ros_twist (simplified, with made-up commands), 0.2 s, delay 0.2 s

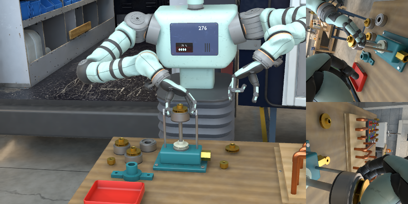R 502 -2 176, 63 14 -77, -21 98 0, 53, tips 13 7 105, 18 73 105, 3 72 105. L 532 191 238, 42 -4 -91, 9 100 0, 36, tips 12 -6 104, 13 -73 105, 5 -36 62. Base. Camera 1831 192 673, -93 -19 -32, -19 98 -4

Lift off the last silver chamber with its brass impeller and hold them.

right_twist: {linear: {x: 0.016, y: -0.071, z: 0.120}, angular: {x: 0.00, y: 0.00, z: 0.00}}
right_gripper: {position: 0.038}
right_thumb: {thumb_x: 0.000, thumb_y: 0.000, thumb_z: 0.000}
right_index: {index_x: 0.000, index_y: 0.000, index_z: 0.000}
right_middle: {middle_x: 0.000, middle_y: 0.000, middle_z: 0.000}
left_twist: {linear: {x: 0.000, y: 0.000, z: 0.000}, angular: {x: 0.00, y: 0.00, z: 0.00}}
left_gripper: {position: 0.036}
left_thumb: {thumb_x: 0.000, thumb_y: 0.000, thumb_z: 0.000}
left_index: {index_x: 0.000, index_y: 0.000, index_z: 0.000}
left_middle: {middle_x: 0.000, middle_y: 0.000, middle_z: 0.000}
cmd_vel: {linear: {x: 0.000, y: 0.000}, angular: {z: 0.00}}
